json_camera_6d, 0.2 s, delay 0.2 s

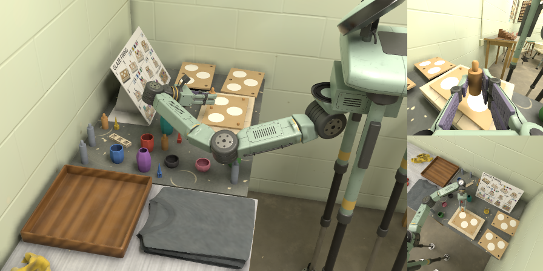R 23 -154 1886, 88 2 48, 39 55 -73, 26. Base. Camera 1158, 3 -81 -59
{"arm": {"position": [0.023, -0.154, 1.886], "rotation": [0.278, -0.834, -0.477, 0.394, 0.552, -0.735], "gripper": 0.026}, "base": [0.000, 0.000, 0.000]}

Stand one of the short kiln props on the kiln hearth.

{"arm": {"position": [0.114, -0.118, 1.862], "rotation": [0.196, -0.826, -0.528, 0.340, 0.563, -0.753], "gripper": 0.018}, "base": [0.000, 0.000, 0.000]}
